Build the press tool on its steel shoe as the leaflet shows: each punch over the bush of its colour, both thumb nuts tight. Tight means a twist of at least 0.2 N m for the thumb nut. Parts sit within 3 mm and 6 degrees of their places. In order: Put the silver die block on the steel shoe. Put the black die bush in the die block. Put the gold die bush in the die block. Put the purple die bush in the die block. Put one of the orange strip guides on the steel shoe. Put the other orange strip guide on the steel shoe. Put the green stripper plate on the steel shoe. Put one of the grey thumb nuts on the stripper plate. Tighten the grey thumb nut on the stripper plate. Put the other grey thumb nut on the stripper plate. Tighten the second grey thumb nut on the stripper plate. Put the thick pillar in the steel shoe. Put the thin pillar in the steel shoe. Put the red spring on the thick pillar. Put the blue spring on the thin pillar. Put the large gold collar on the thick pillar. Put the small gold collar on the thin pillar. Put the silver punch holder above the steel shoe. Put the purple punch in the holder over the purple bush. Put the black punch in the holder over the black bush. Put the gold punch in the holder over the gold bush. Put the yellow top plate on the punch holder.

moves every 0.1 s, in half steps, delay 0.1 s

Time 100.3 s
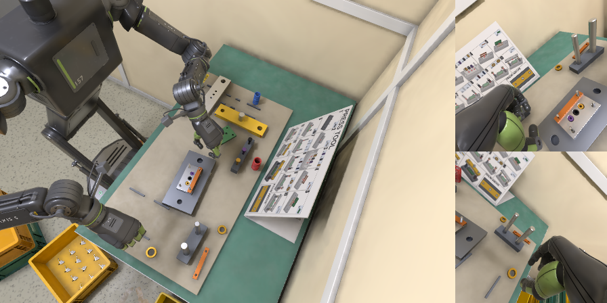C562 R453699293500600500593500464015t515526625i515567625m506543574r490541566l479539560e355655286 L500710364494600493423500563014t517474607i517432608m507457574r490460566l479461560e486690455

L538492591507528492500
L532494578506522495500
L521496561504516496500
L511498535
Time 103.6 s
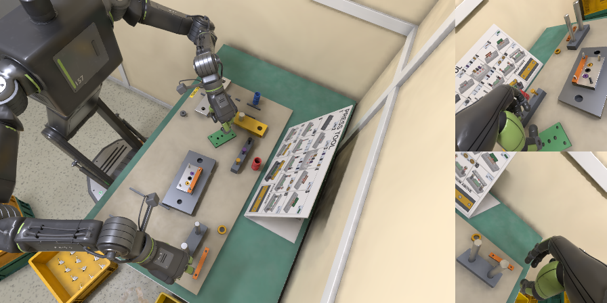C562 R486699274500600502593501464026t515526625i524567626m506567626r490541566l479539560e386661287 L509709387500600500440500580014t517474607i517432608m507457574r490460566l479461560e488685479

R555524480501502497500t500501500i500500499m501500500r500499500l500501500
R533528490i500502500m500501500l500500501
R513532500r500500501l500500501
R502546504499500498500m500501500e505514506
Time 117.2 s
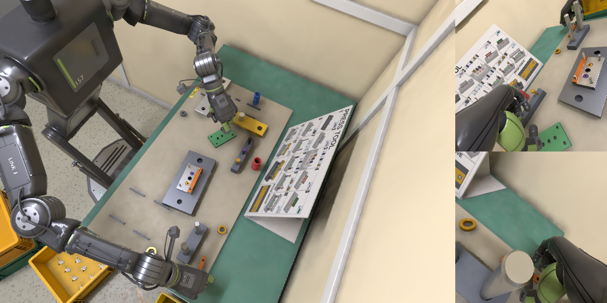C562 R497736269503599510595500468014t517526606i518565607m506544573r490540566l479539559e401676296 L509709387500600500440500580014t517474607i517432608m507457574r490460566l479461560e487684479

Rt500501500i499502500m500500501r500500501l500500501
Rr500500501l500500501
hold
hold
R499498503
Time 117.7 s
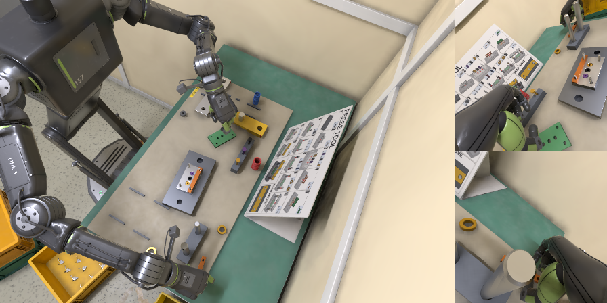C562 R497736269503599510595500468013t517527606i517567607m506544574r490540566l479539560e401676296 L509709387500600500440500580014t517474607i517432608m507457574r490460566l479461560e487684479

R499502503
R499506503
R500508504
R500508504
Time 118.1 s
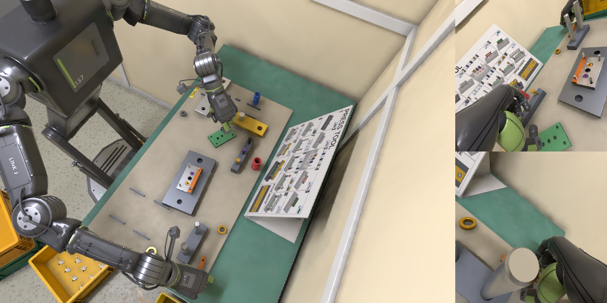C562 R497737269503599510595500468013t517527606i517567607m506544574r490540566l479539560e402676297 L509709387500600500440500580014t517474607i517432608m507457574r490460566l479461560e487684479

R497510504
R497510504
R499508503
R499506503
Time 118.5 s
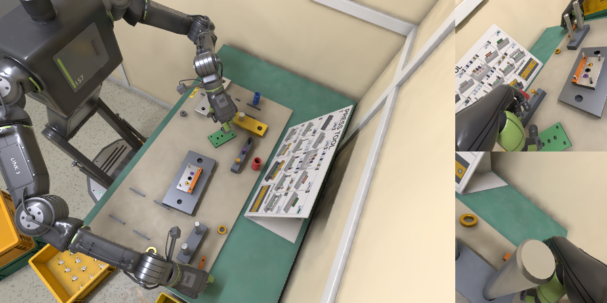C562 R497740270503599510595500468013t517527606i517567607m506544574r490540566l479539560e402678297 L509709387500600500440500580014t517474607i517432608m507457574r490460566l479461560e487684479

R499504503
hold
R499496503
hold
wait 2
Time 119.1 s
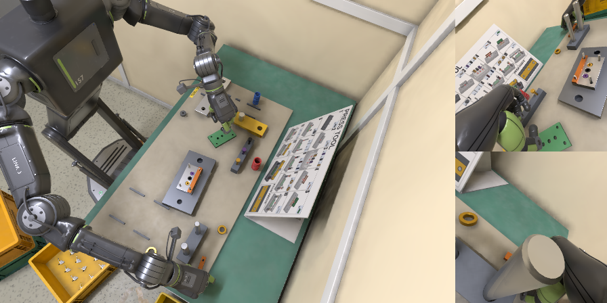C562 R497741270503599510595500468013t517527606i517567607m506544574r490540566l479539560e403678298 L509709387500600500440500580014t517474607i517432608m507457574r490460566l479461560e487684479

Rt501504500i501496500
hold
Rt500504500i500496500
Ri500496500
Rt500502500i500496500
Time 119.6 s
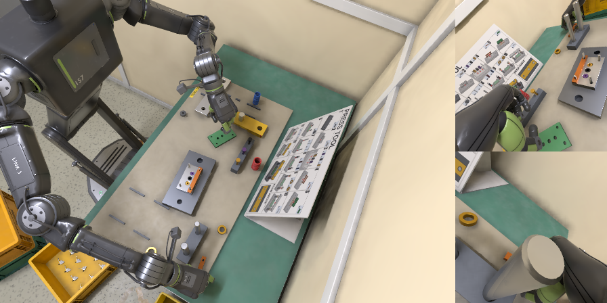C562 R497741270503599510595500468007t517531606i518563607m506543574r490540566l479539560e403678298 L509709387500600500440500580014t517474607i517432608m507457574r490460566l479461560e487684479

Rt500498500i500495500
Rt500496500i500495500
Rt500498500i500499500
Rt500503500i500499499m500500499l500500499
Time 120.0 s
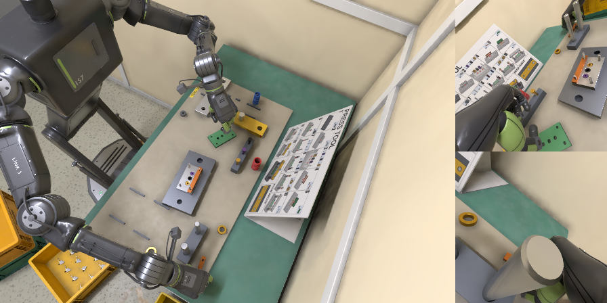C562 R497741270503599510595500468006t517530606i518558608m506543574r490540566l479539560e403678298 L509709387500600500440500580014t517474607i517432608m507457574r490460566l479461560e487684479

Rt501505499i501498498m500500497r500500498l500500498
Rt501505498i501497498r500500497l500500497
Rt501505498i501496498m500500497r500500497
Rt500506498i500495498m500500497r500500497l501501497
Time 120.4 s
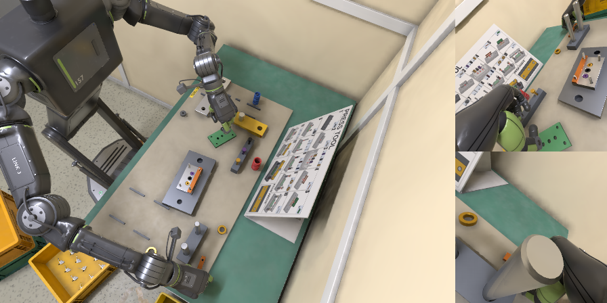C562 R497741269503599510595500468003t518533606i519558607m506544572r490540564l479539557e403678298 L509709387500600500440500580014t517474607i517432608m507457574r490460566l479461560e487684479

Ri500494498m500500497r500500497
Rt500507497i501493497m500500497l500501498
Rt501508496i502492496m500500497r500501498l500501498
Rt501509496i502491496m500500497r500501498
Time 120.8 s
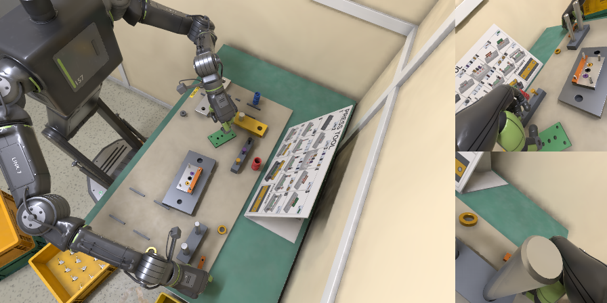C562 R497741270503599510595500468003t517533607i518558608m506544568r490540560l479540554e403678298 L509709387500600500440500580014t517474607i517432608m507457574r490460566l479461560e487684479

hold
Rt500510495i501490495m500501498r500501498l500501498
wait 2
Rm500501498r499501498l500500499
hold
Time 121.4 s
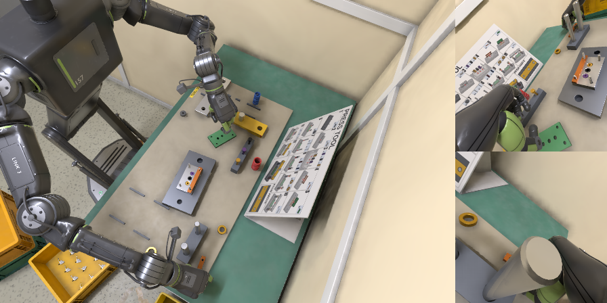C562 R497741270503599510595500468003t517533607i518557608m506545564r490542557l478542552e403678298 L509709387500600500440500580014t517474607i517432608m507457574r490460566l479461560e487684479

hold
R498496501
R498492501
R498486501
R496484502
R497484504
